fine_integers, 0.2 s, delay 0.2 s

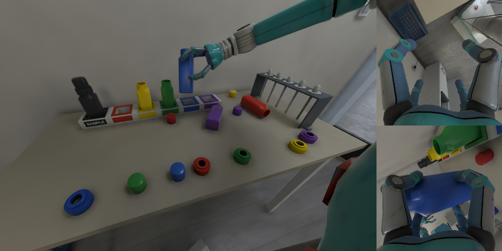R 548 -342 218, 47 78 -42, -87 34 -35, 74, tips 0 -45 123, 43 0 123, 0 43 123, -42 0 123. L 349 327 326, -1 1 -100, 0 -100 -1, 100, tips 0 57 123, 57 0 123, 0 -57 123, -57 0 123. Base. Head -36 38. Camera 146 -51 339, 64 -46 -62, -59 -81 0
54758,-34194,21755,-13207,15385,4015,7422,0,-4453,12306,4333,0,12292,0,4308,12298,-4212,0,12280,34941,32699,32569,-31342,-11,126,10008,0,5675,12309,5675,0,12317,0,-5673,12318,-5675,0,12317,0,0,0,-6269,6637

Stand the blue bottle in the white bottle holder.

57363,-36536,23411,-10002,15530,1585,5936,0,-2554,11928,1229,200,11394,100,1204,11392,-1219,200,11379,34929,32701,32571,-31341,-9,122,10043,0,5692,12306,5710,0,12264,0,-5708,12265,-5710,0,12264,1,0,0,-6262,6608
